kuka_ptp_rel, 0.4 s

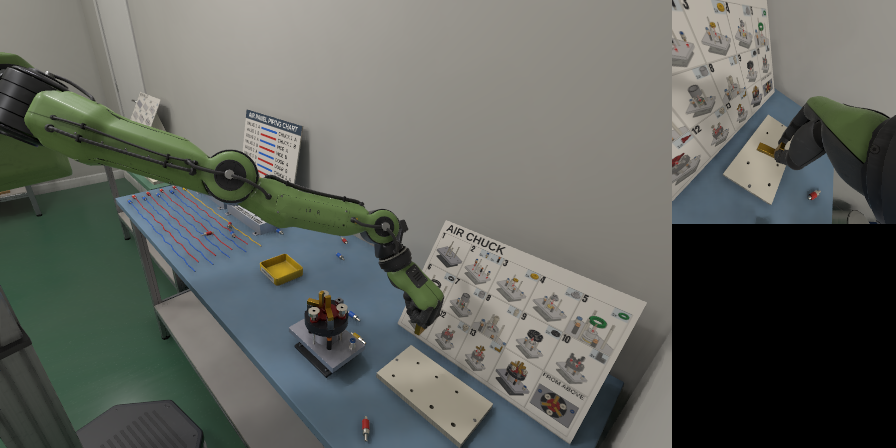R joints 51 50 12 -50 60, 444 -751 158, 8 0 -100, -9 -100 -1, 1, tips 15 35 124, 16 57 125, 6 45 62, -10 42 56. Torso joints 863. Base. Camera -121 -944 678, 71 53 -47, 60 -80 3

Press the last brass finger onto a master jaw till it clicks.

PTP_REL {A1 0.06, A2 0.04, A3 0.17, A4 -0.27, A5 -0.06}
GRIP(0.1)
SET_torso({t1 5.0})
